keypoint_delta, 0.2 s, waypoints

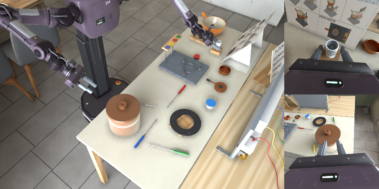R -249 879 738, 76 59 -28, -35 0 -94, 32. L 565 1125 1357, 83 52 -21, -24 0 -97, 60. Base. Camera 1987, 0 78 62, 100 0 0

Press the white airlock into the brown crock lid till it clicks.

R500500500500500500500500500 L502502499500501501500500501 B500500500
